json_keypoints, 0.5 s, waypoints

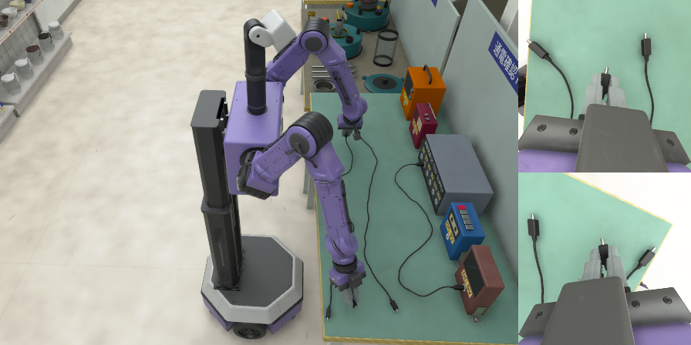R 362 -480 56, 23 -32 -92, -81 -58 0, 12. L 394 283 62, -2 39 -92, 100 5 1, 12. Base. Camera 165 -1091 1204, -7 70 -71, 100 8 -2
{"right": {"points": [334.8, -441.4, 166.7, 375.3, -470.4, 56.4, 349.5, -488.9, 56.3]}, "left": {"points": [396.3, 235.9, 172.2, 410.3, 283.7, 61.9, 378.6, 282.1, 61.8]}, "base": [0.0, 0.0, 0.000]}

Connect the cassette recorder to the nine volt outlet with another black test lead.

{"right": {"points": [430.0, -354.0, 186.3, 475.6, -369.2, 75.9, 465.3, -386.4, 75.8]}, "left": {"points": [454.9, 149.4, 186.4, 489.4, 183.0, 76.0, 472.7, 194.1, 76.0]}, "base": [-0.1, 0.0, 0.000]}
